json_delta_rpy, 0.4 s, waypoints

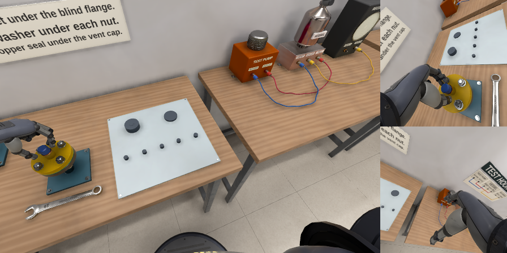R 479 -291 509, 0 0 -100, 100 0 0, 96, tips 15 -12 123, 21 106 124, 4 106 125, -13 107 122, -28 104 102. L 464 376 150, 0 0 -100, -78 63 0, 35, tips 14 -19 125, 24 -68 125, 7 -69 126, -10 -40 66, -22 -39 59. Camera 124 -11 607, 60 -11 -79, -17 -99 0

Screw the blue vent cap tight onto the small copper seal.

{"right": {"position": {"x": -0.1, "y": -1.2, "z": -0.6}, "rotation": {"roll": 0.0, "pitch": 0.0, "yaw": -0.1}}, "left": {"position": {"x": 0.0, "y": -1.6, "z": 0.4}, "rotation": {"roll": -0.1, "pitch": -0.4, "yaw": 0.0}, "grip": 0.25, "thumb": {"thumb_x": 1.4, "thumb_y": -8.6, "thumb_z": -0.9}, "index": {"index_x": 0.0, "index_y": 3.0, "index_z": 0.0}, "middle": {"middle_x": 0.0, "middle_y": 4.5, "middle_z": 0.0}, "ring": {"ring_x": -0.1, "ring_y": -0.1, "ring_z": -0.3}, "little": {"little_x": 0.4, "little_y": -0.1, "little_z": -0.2}}}
